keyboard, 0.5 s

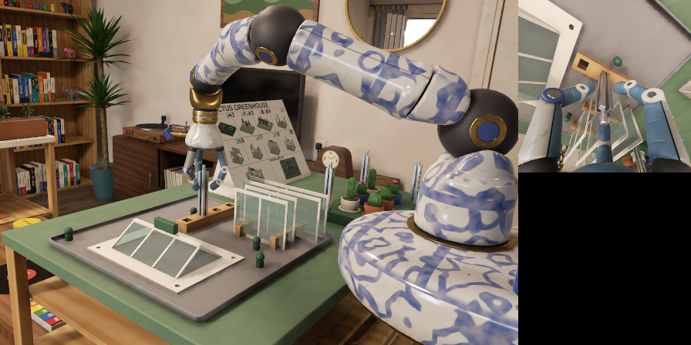R -119 301 1029, -1 100 0, 60 0 80, 32, tips 0 -25 146, 21 12 146, -21 12 147. Base. Camera 410, 1 25 97, 100 -6 0

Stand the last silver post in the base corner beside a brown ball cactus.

> f18
